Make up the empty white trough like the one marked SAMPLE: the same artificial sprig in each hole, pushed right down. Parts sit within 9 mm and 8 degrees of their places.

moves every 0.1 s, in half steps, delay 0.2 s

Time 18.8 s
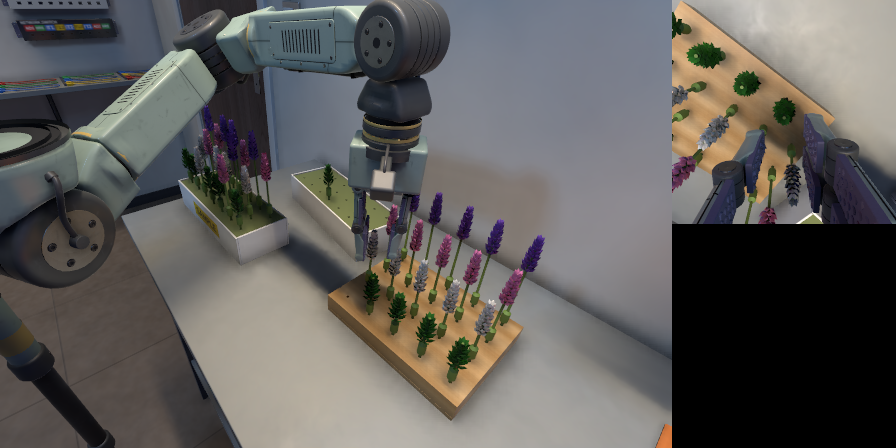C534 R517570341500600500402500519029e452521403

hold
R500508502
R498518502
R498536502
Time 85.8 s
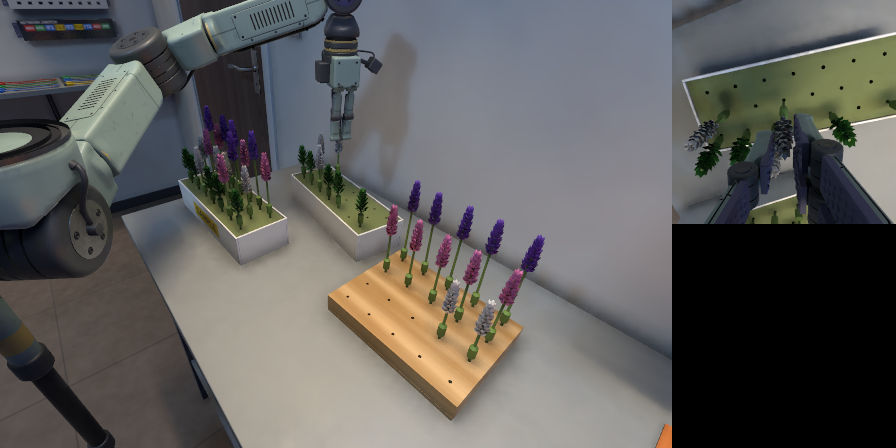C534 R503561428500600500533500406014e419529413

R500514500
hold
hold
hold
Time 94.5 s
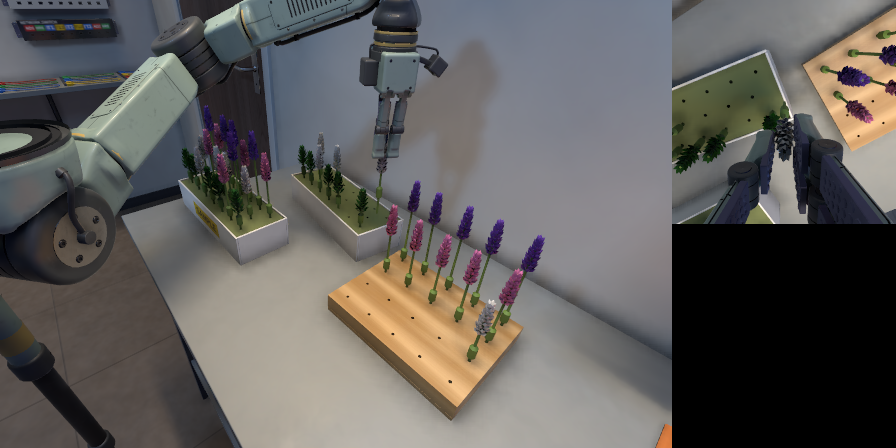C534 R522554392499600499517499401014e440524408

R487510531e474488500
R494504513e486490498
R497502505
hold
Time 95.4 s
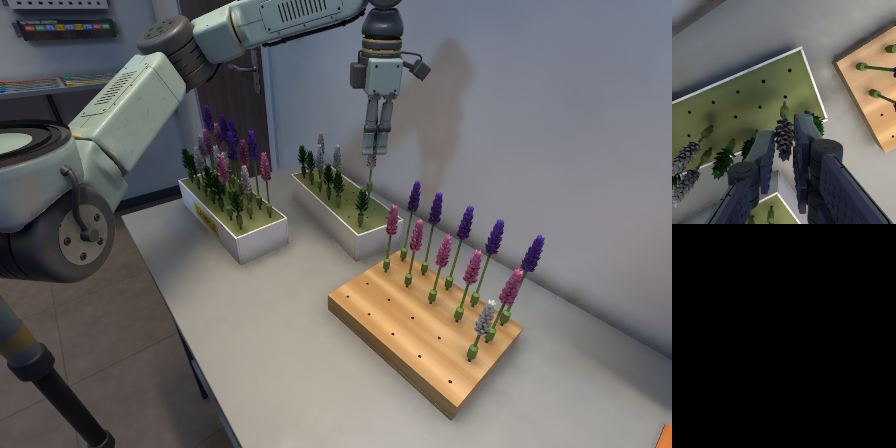C534 R519558401500600500516500401014e433524409

R500522500
R500520500
hold
R500506500
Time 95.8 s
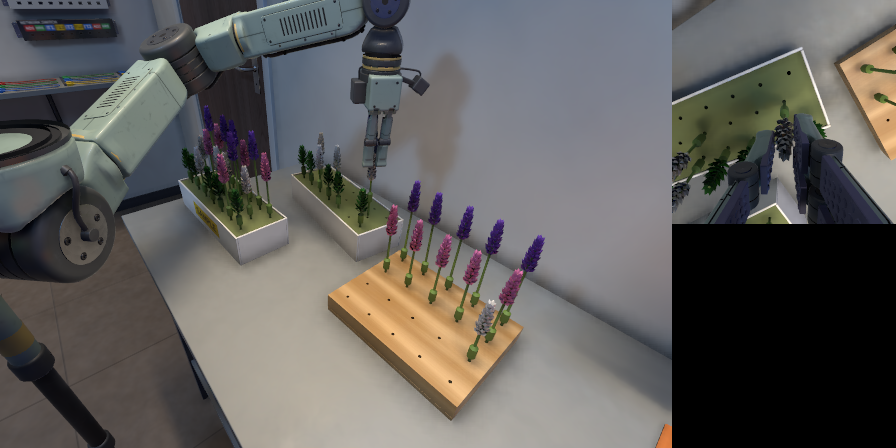C534 R520564401500600500516500401014e433527411

hold
R500500500
R500502500
R500512500
R500524500
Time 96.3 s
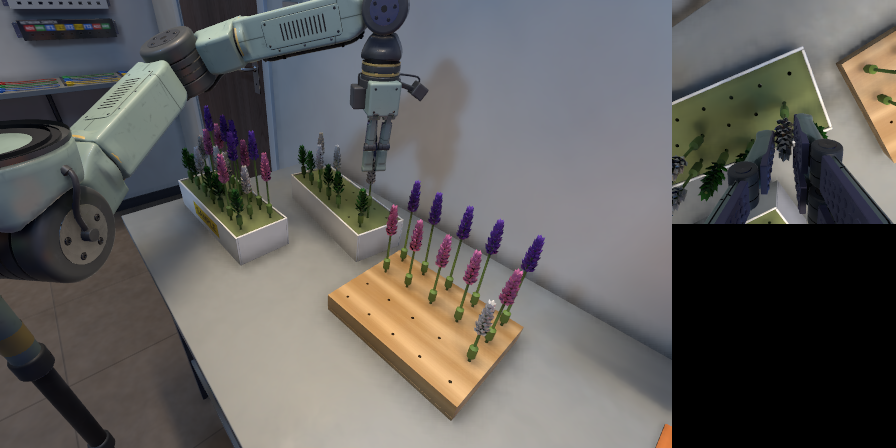C534 R520566401500600500516500401014e433527411

R500526500
R500520500
R500510500
hold
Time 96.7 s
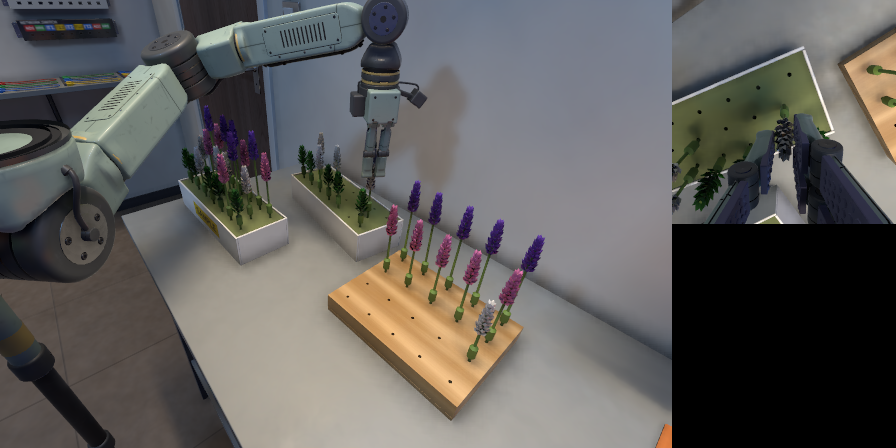C534 R520569401500600500516500401014e432529412

hold
R500504502500500500509
hold
hold
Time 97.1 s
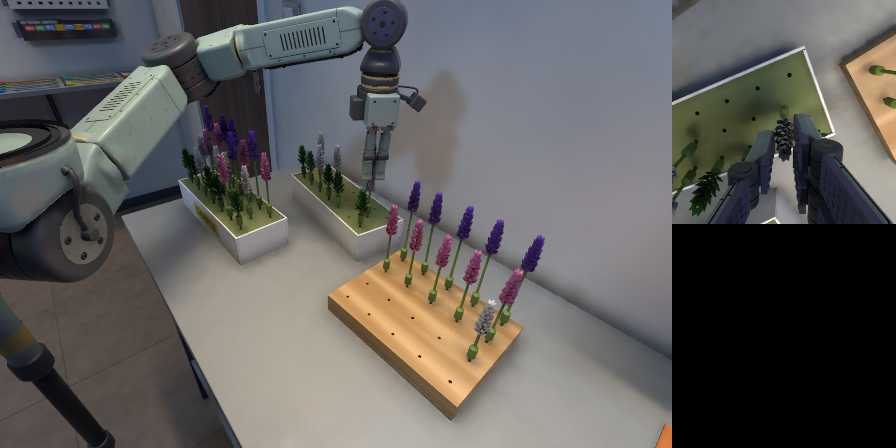C534 R520570401500600500516500401014e432530412

hold
R500498498
hold
R500492500
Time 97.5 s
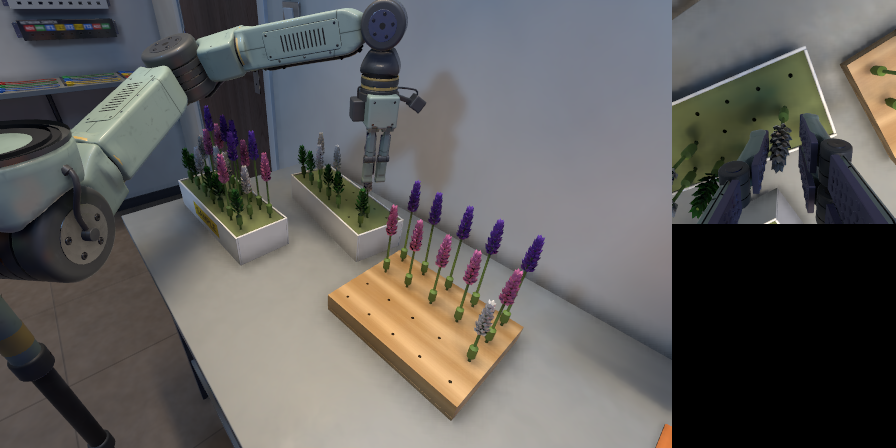C534 R520571401500600500516500401023e432530412

R500482500
R500466500
R500452500
R503442493
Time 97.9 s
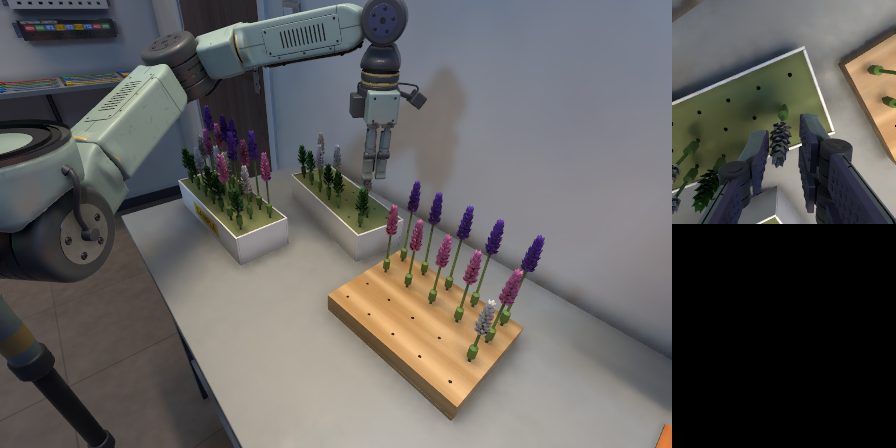C534 R520568401500600500516500401023e432529412

R508436478500502500500
R516444453500504500500
R528460426500504500500
R534478405500506500503
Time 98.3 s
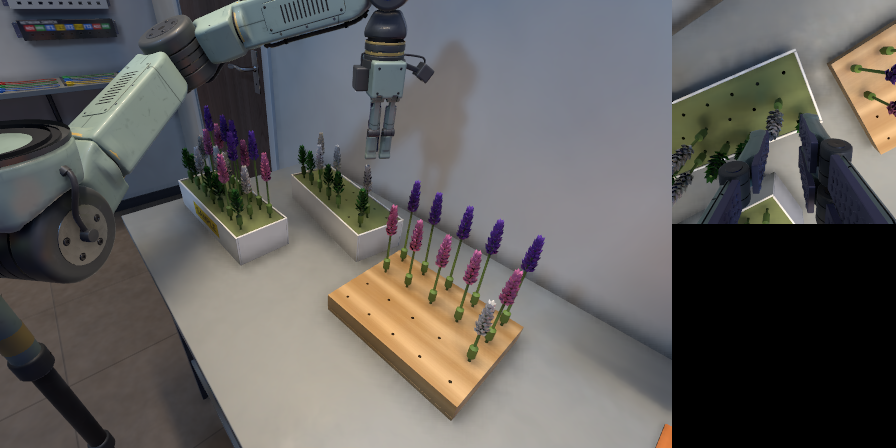C534 R521556398500600500515500401023e434523409

R538492392500508500503
R540504390498508500503
R540512392498506500500
R540516392500506500500
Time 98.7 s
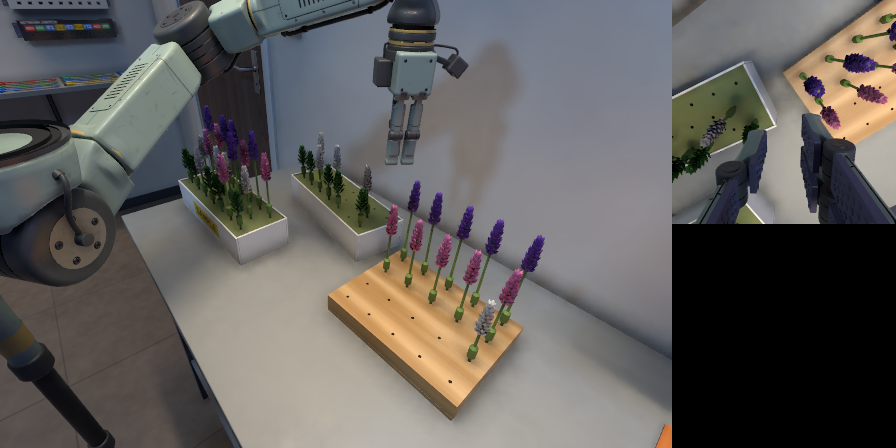C534 R528552379500600500511500401026e444518404

R539518394500508500500
R540520392500508500500
R542522393498508500500
R542524391498508498500
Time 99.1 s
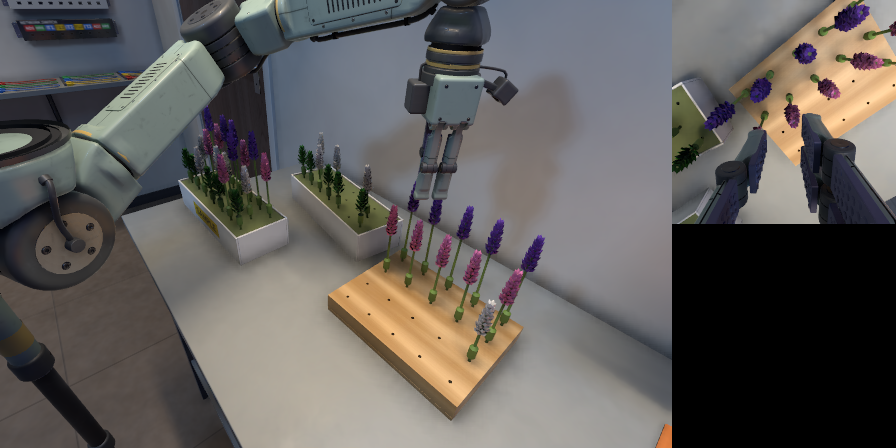C534 R536556357500600500506501400026e457517398

R542524393500508498500
R538524402
R536520413500504498500
R527518432
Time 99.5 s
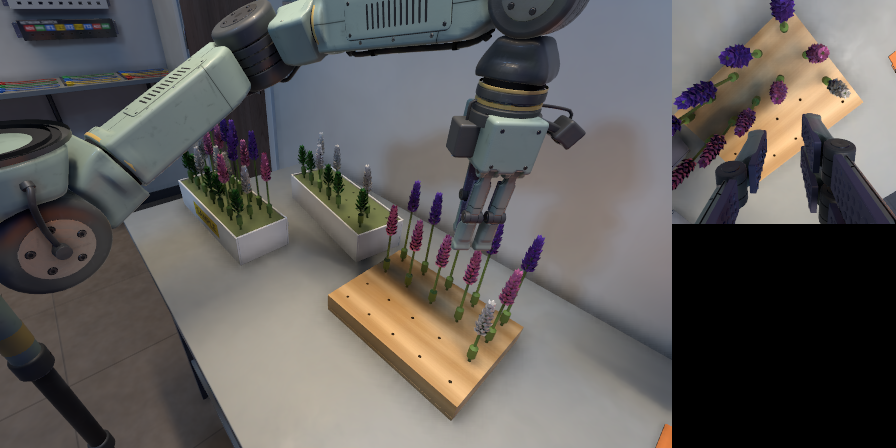C534 R545560335500600501500501400026e472517388

R517512457498502500500
R510506476
R505502491
R500500498500500498500
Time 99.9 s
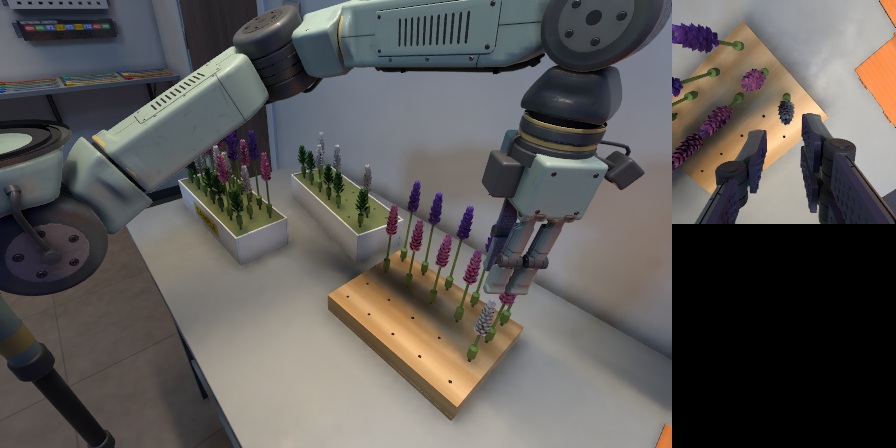C534 R550564322499600500499500400026e481518379

hold
hold
R500508502
R502516502
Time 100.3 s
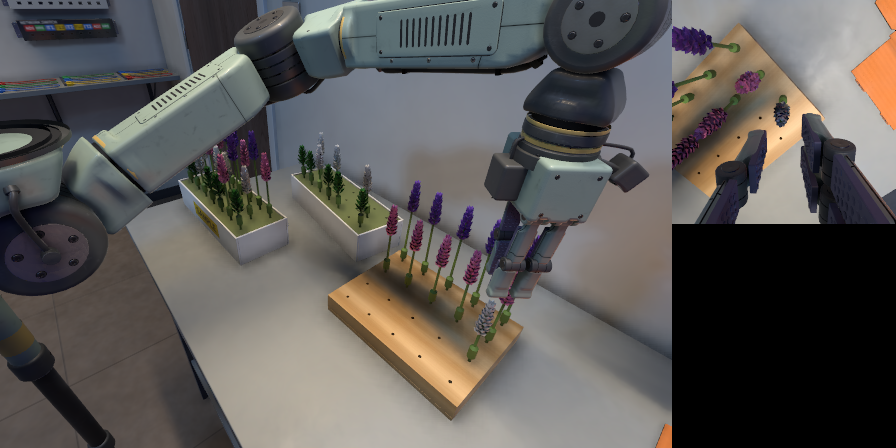C534 R550564321500600500499500400026e482518378

R500532502
R500544500
R500554500
R500550500e506528511
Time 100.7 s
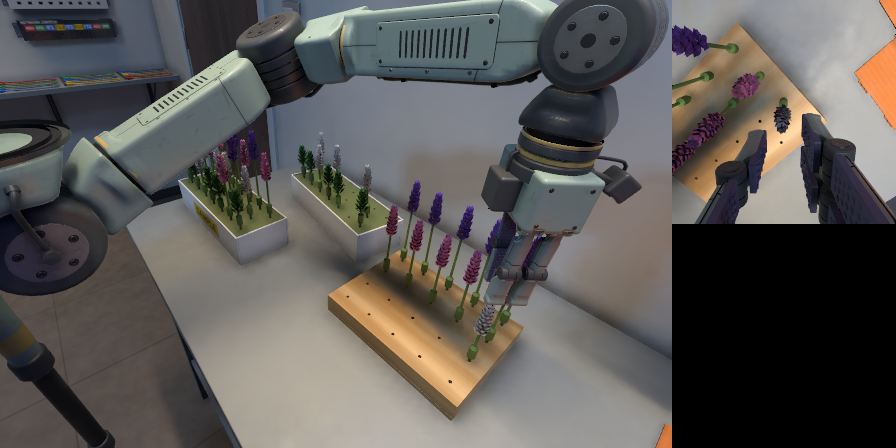C534 R551568322500600500499500400026e482520379

R500540500
R500524500
R500510500
hold
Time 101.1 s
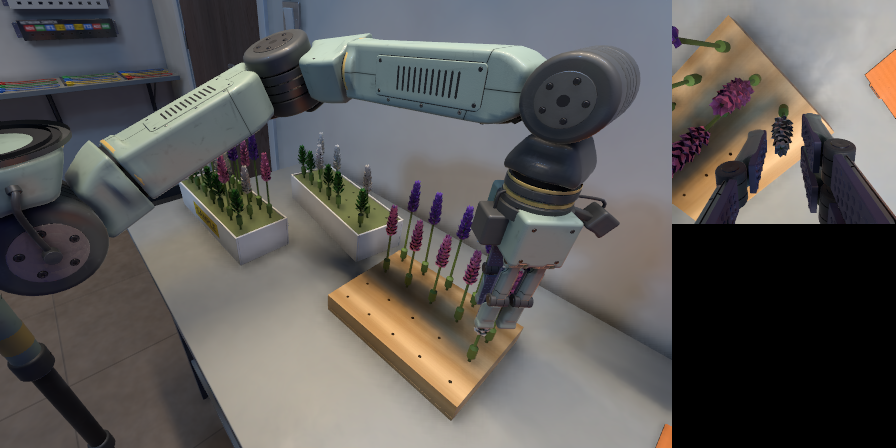C534 R551578322500600500499500400026e483525381

hold
R500500500500500500485
hold
hold
hold
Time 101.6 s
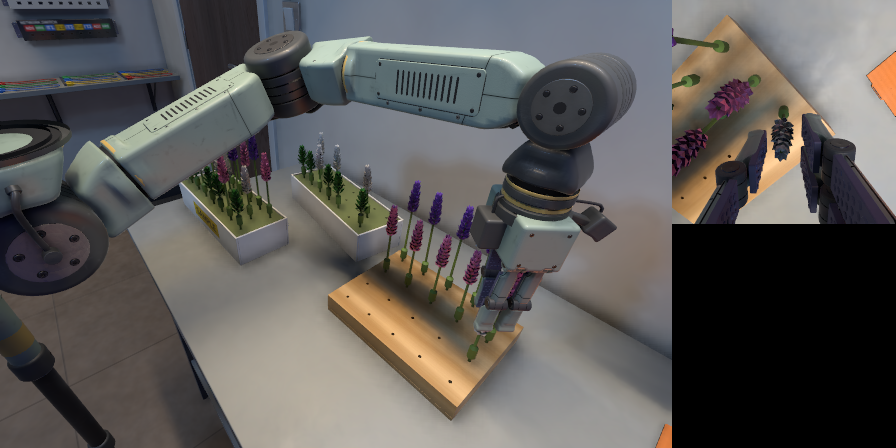C534 R551578322500600500499500400025e483525381

hold
hold
hold
hold
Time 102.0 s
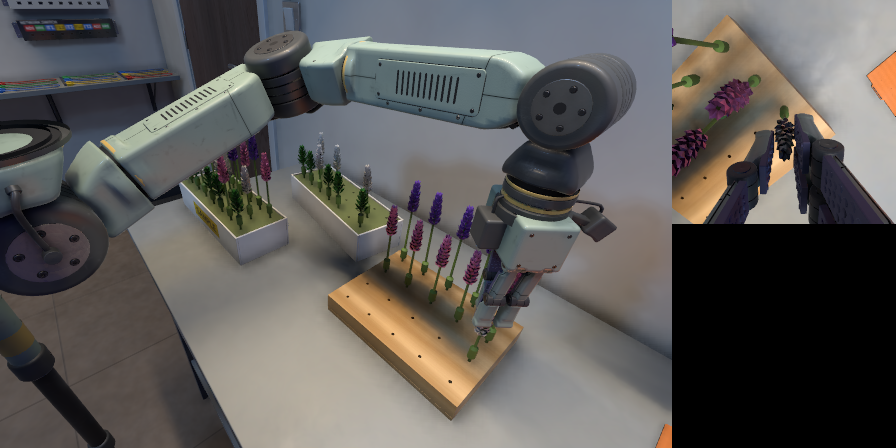C534 R551578322500600500499500400014e483525381

R500486500
R500472500
R500456500
R498448500
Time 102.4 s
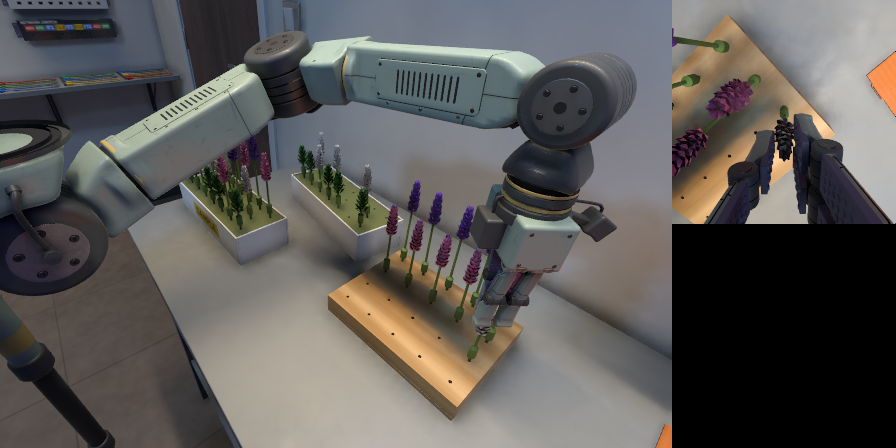C534 R551578322500600500499500400014e483525381

R491440508500502500500
R483438521500506500500
R467442544500508500500
R452448563500510500500
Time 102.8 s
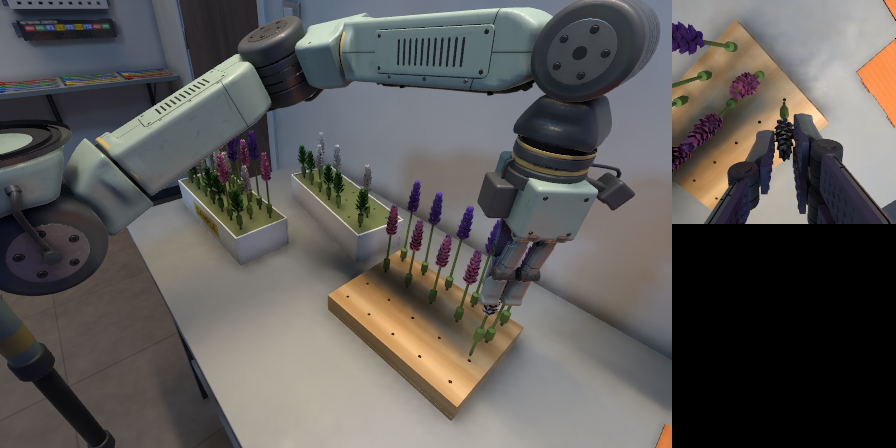C534 R550567322500600500498500400014e482520380

R440460577500512502500
R435470584500512502500
R436480588500514502500
R436486588500516500500
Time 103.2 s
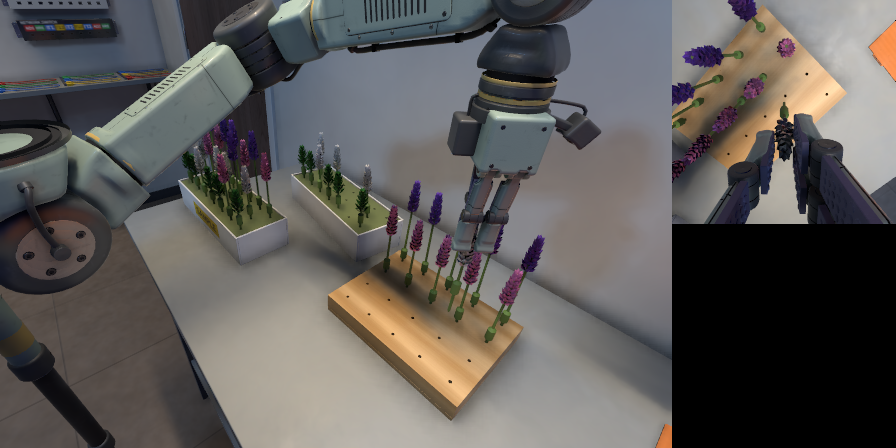C534 R541556333500600500491500400014e471516388

R436490588500516502500
R436490590500516502500
R439492592500518502500
R441494595500518502500e426532543
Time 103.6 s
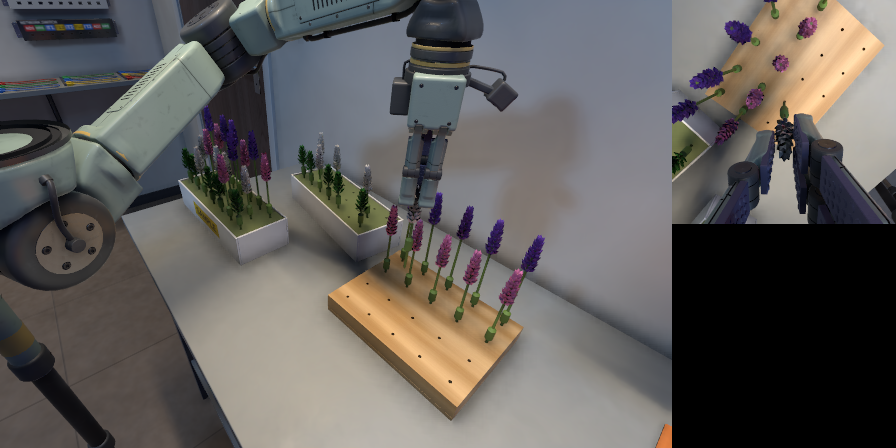C534 R528553351501600500481500402014e455518399

R446496597500518502500e431528534
R450498600500516502500e421504522
R459498602502516500500e425500515
R469500605502516500500e436492507
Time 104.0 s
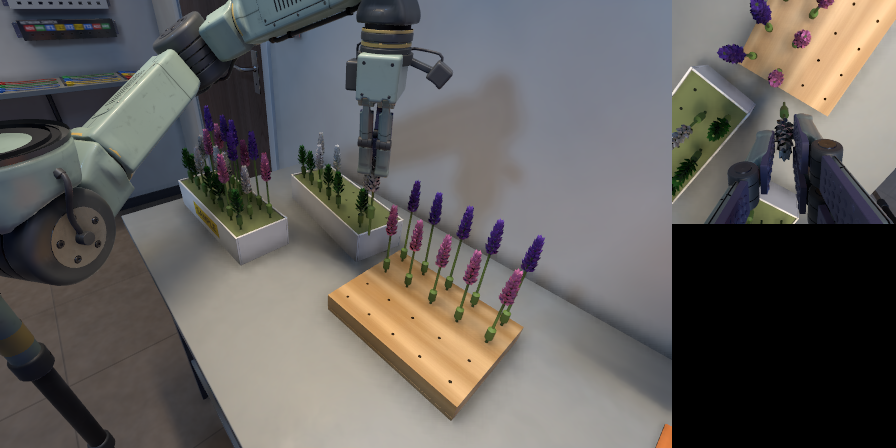C534 R515551370500600500469500405014e439523408

R490504605500516500500e458492503
R506508606500514502500e482502503
R516514603500512502500e505516505
R517520601502512500500
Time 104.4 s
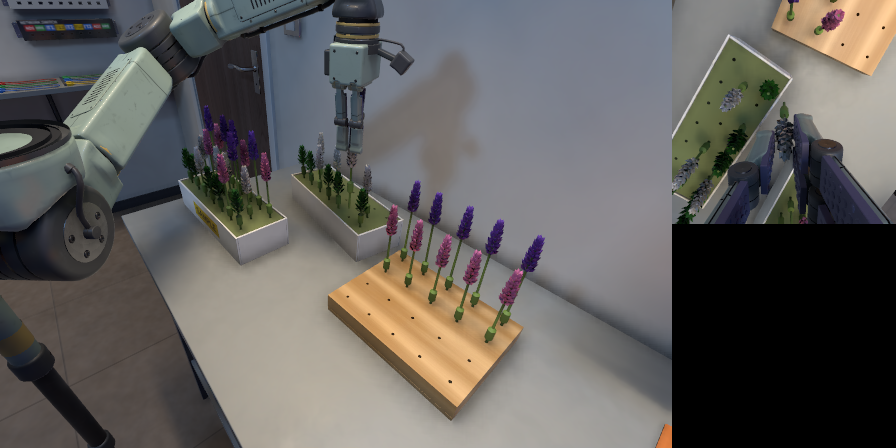C534 R509551392500600500458500409014e426522410

R505522588502510500500
R490522571502506500500e485506505
R486516549502504500500e478494500
R489510530e481484495
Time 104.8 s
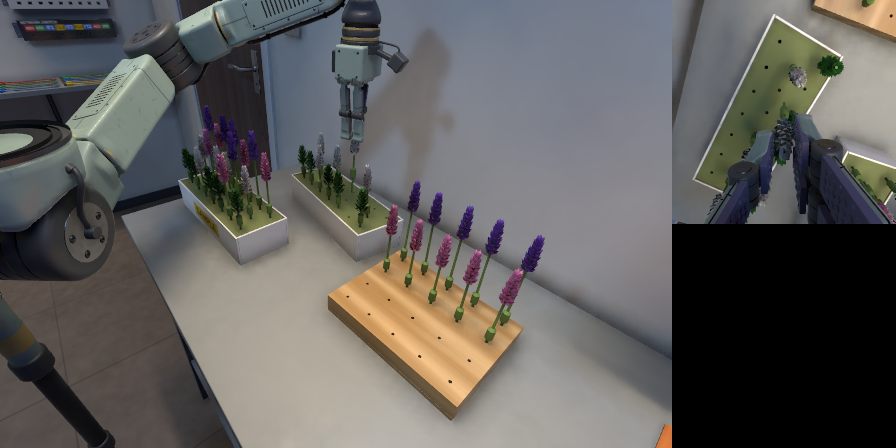C534 R511555412500600499450499413014e426526411

R494506513
hold
hold
hold
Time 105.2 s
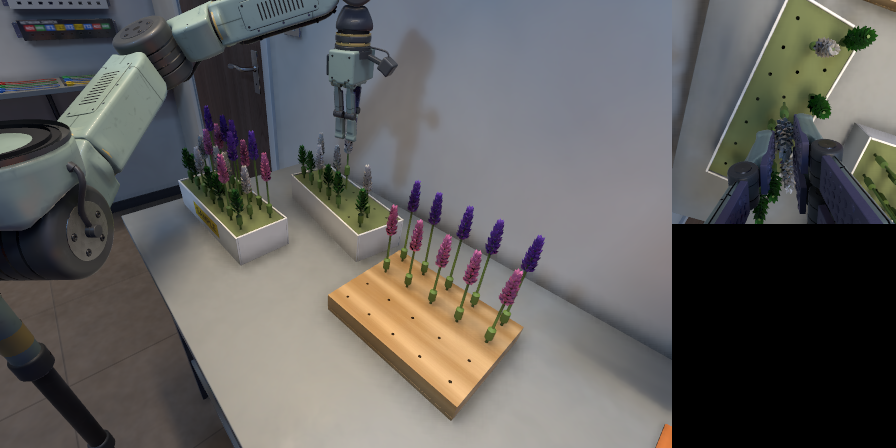C534 R508557420500600500449500414014e423524411

hold
R502512498
R504526497
R502530500
R502528500
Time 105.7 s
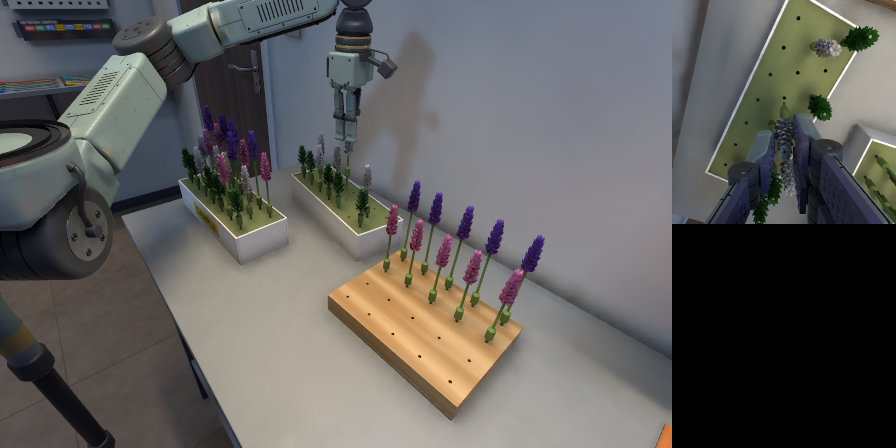C534 R509559419500600500449500414014e423524411

R500522500
R500520500
R500514500
R500506500
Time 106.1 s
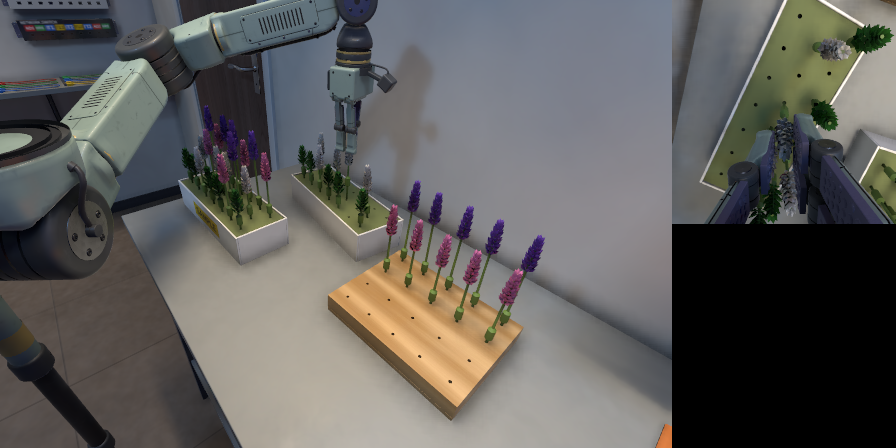C534 R509564419500600500449500414014e422527412

hold
hold
R500512500
R500524500
R500528500
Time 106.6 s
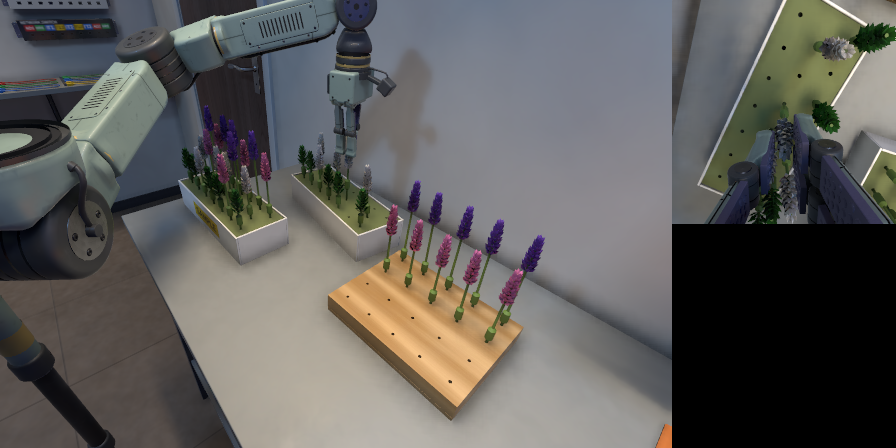C534 R509566419500600500449500414014e422528412

R500520500
R500510500
hold
hold
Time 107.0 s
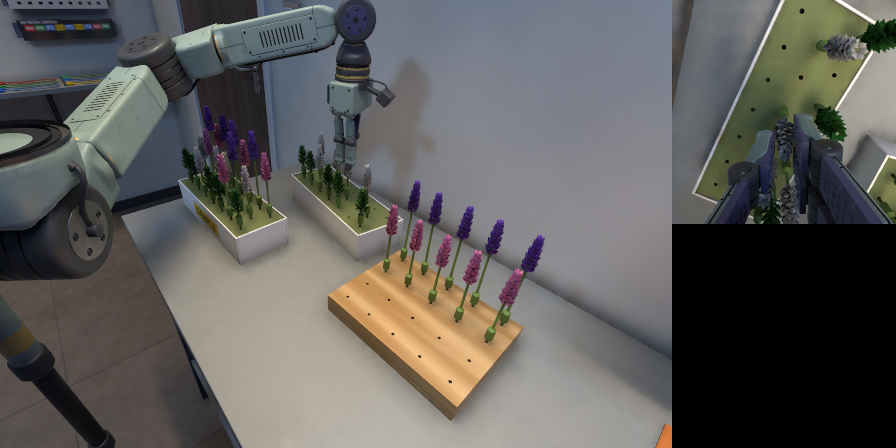C534 R509570419500600500449500414014e421530413

R500504500500500500509
hold
hold
hold
R500492500
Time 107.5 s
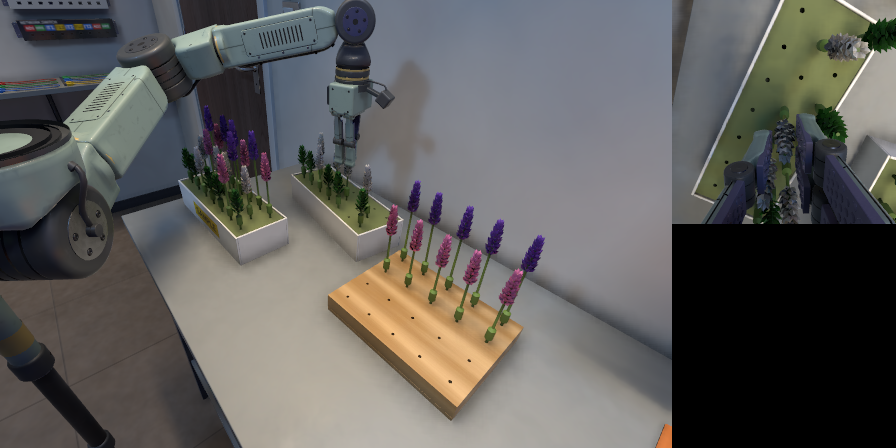C534 R509571419500600500449500414018e421530413

R500480500
R500464500
R500450500
R503444493500506500500
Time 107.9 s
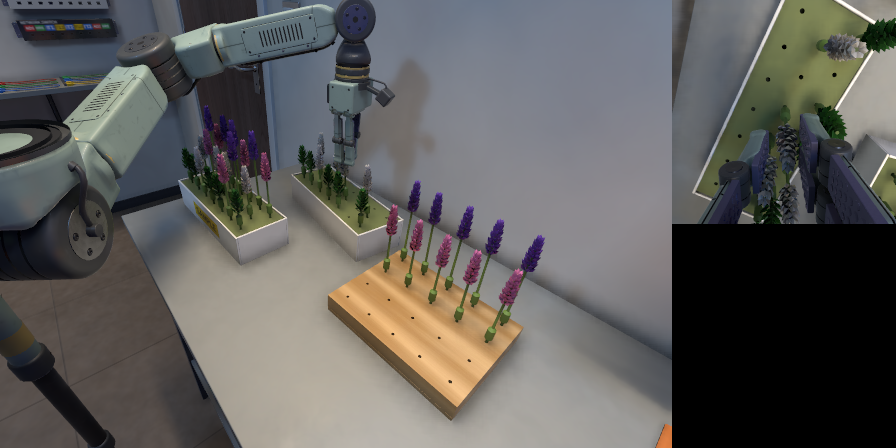C534 R509569419500600500449500414023e421530413

R507440481500516500500
R512448461500526500500
R517460444500532500500
R521476433500536500503
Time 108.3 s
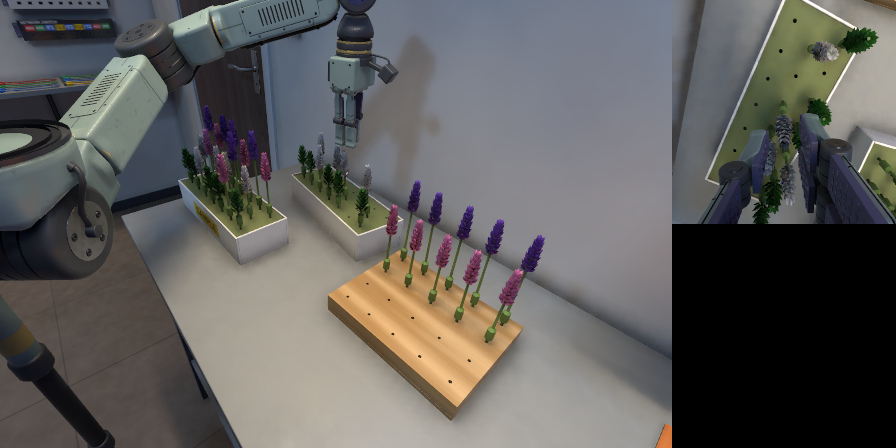C534 R509560418500600500446500416023e423525411

R521488433500538500503
R521496433500540500500
R518500440498538502500
R520502438498540500500
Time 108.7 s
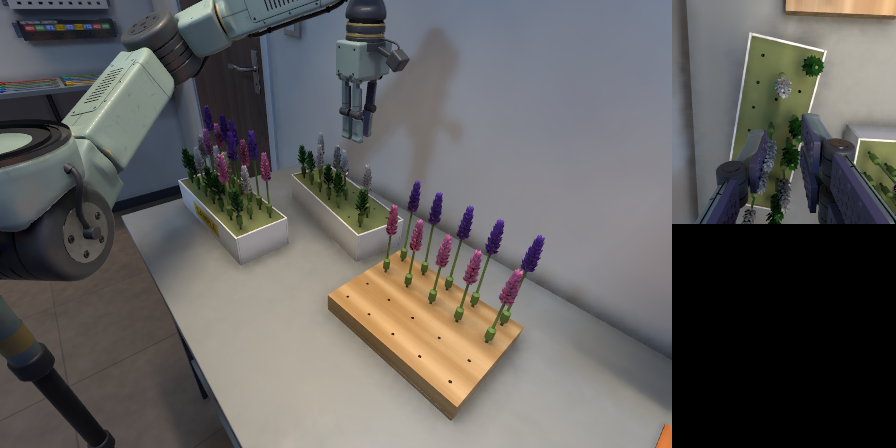C534 R513552405500600500426501433026e428522409

R518504440500540500500
R518506440500538500500
R520508440500538500500
R522508437500538500500
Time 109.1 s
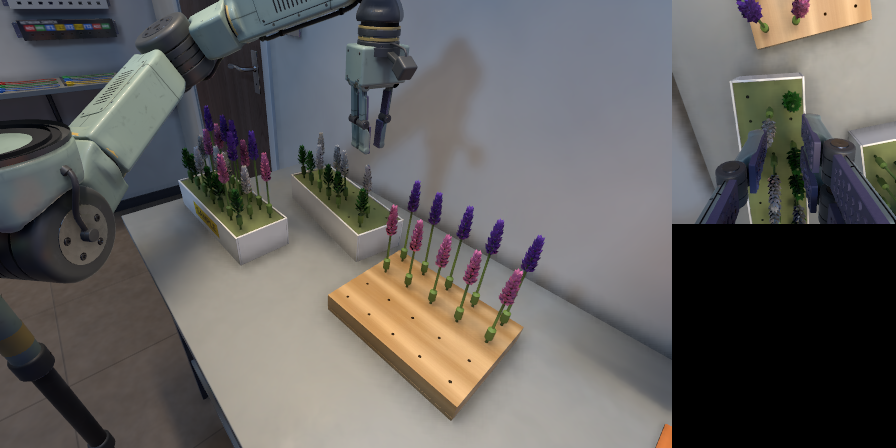C534 R517553393500600500410500456026e434523409

R523510431500540500500
R522510429498536500500
R523512433498532500500
R519510444500524500500
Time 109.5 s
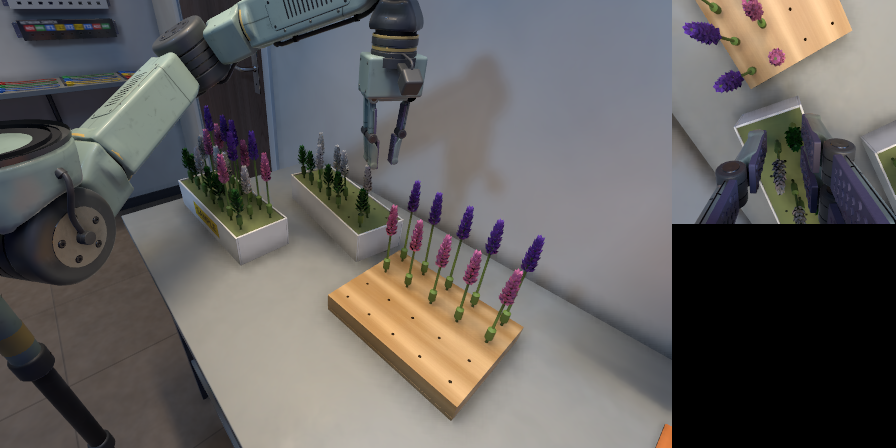C534 R522554380500600501402500483026e442524407

R514508461500514500500
R506504477500508498500
R503502491
hold
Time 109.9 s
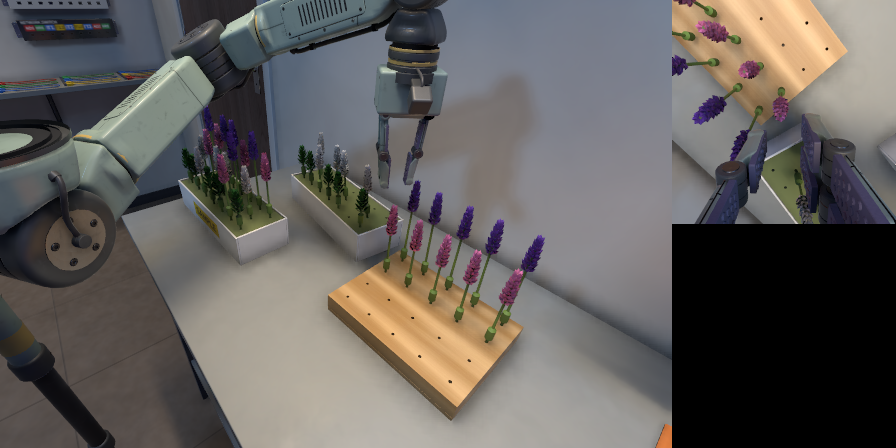C534 R526556368500600501400500500026e449525405

R500500500
hold
R500504500
R502510502
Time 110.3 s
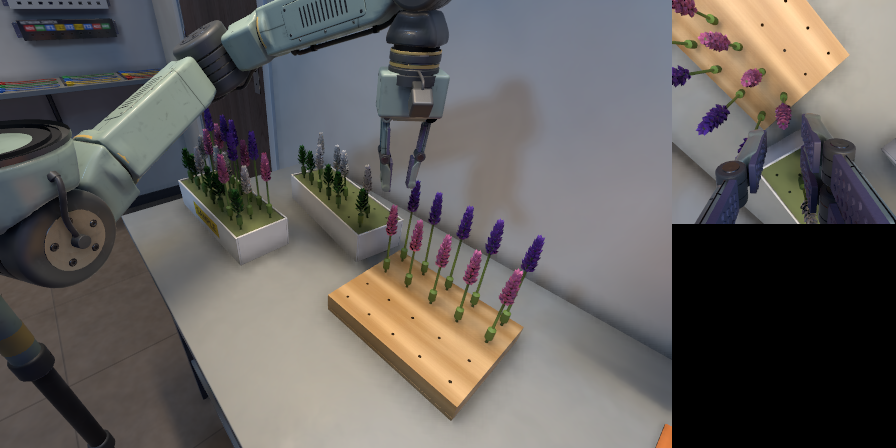C534 R526557367500600500400500502026e449525405

R502524502
R502540500
R500552500
R500554500
